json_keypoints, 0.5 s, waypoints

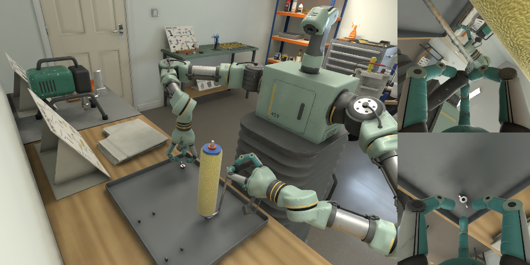R 384 -244 48, 0 0 -100, 27 -96 0, 35, tips 0 -26 133, 22 12 132, -22 13 132. L 374 12 170, 0 -99 -12, 97 -3 25, 23, tips 0 17 128, 21 -10 132, -17 -6 130. Base. Camera 874 413 654, -57 -65 -50, -78 63 6
{"right": {"points": [384.0, -243.5, 167.9, 376.2, -217.2, 47.9, 391.0, -270.5, 48.0], "thumb": [0.0, -25.8, 132.7], "index": [22.4, 12.5, 132.5], "middle": [-22.2, 12.5, 132.4]}, "left": {"points": [373.8, 131.5, 185.2, 394.4, 11.7, 175.8, 353.2, 13.0, 165.1], "thumb": [0.0, 16.8, 128.3], "index": [21.1, -10.0, 131.5], "middle": [-16.5, -6.5, 130.5]}, "base": [0.0, 0.0, 0.000]}

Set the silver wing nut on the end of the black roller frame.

{"right": {"points": [383.2, -245.2, 127.2, 375.3, -218.7, 7.2, 390.2, -272.3, 7.3], "thumb": [0.0, -25.6, 132.6], "index": [22.7, 12.6, 132.6], "middle": [-22.5, 12.6, 132.6]}, "left": {"points": [374.0, 131.4, 185.2, 387.5, 11.8, 173.9, 360.5, 12.7, 167.0], "thumb": [1.0, 14.8, 127.5], "index": [-2.9, -3.9, 116.4], "middle": [2.2, -4.5, 117.6]}, "base": [0.1, 0.1, 0.000]}
